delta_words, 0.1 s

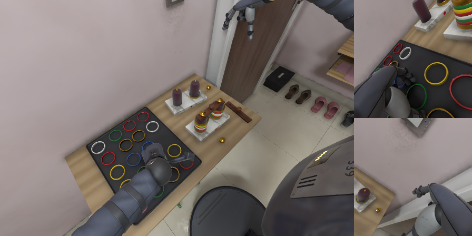R 226 322 630, 0 100 0, -65 0 76, 96, tips 15 -12 123, 24 105 124, 6 106 125, -10 40 66, -22 39 60. L -88 627 233, 0 100 1, 35 1 -94, 65, tips 15 -7 124, 23 -86 126, 7 -87 126, -10 -40 66, -22 -39 59. Base. Camera 645, -3 82 57, 100 3 0

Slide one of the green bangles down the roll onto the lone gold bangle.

R right 0 tipaway 0t500500500i500500500m499500500r500500500l501500500 L down 1 tipaway 0 close 22t500488500i500511500m500512500r500500500l501500499
